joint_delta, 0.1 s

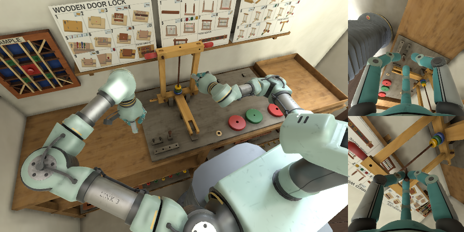R joints 70 35 -75 129 54 -125 9, 591 -150 1161, 92 -10 -38, -7 92 -40, 9, tips 0 -10 146, 11 7 146, -12 7 146. L joints 106 46 -92 107 142 -117 -34, 470 229 1165, 0 0 -100, 71 71 0, 28, tips 0 22 146, 19 -11 146, -19 -11 146. Torso joints 471. Base. Camera 69 275 1780, 49 -28 -83, -48 -88 2

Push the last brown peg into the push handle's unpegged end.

R507545472479327587472491t500509496i487494493m514495493 L500500500500500500500499t500500500i500500500m500500500 B500500500
